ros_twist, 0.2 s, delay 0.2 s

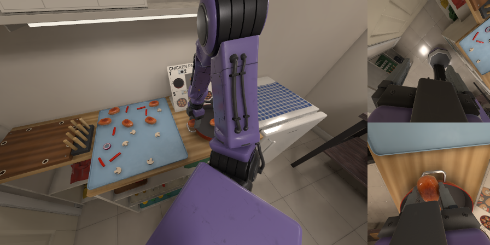R 315 -472 91, 1 1 -100, 87 -50 0, 50. L 493 320 406, 0 0 -100, 0 -100 0, 94. Base. Head -54 49. Camera 96 -64 612, 39 -54 -75, -81 -58 0

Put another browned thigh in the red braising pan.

right_twist: {linear: {x: -0.018, y: -0.043, z: -0.057}, angular: {x: -0.01, y: -0.01, z: -0.09}}
right_gripper: {position: 0.044}
left_twist: {linear: {x: 0.000, y: 0.000, z: 0.000}, angular: {x: 0.00, y: 0.00, z: 0.00}}
left_gripper: {position: 0.094}
cmd_vel: {linear: {x: 0.000, y: 0.000}, angular: {z: 0.00}}
head: {pan: 0.00, tilt: 0.00}
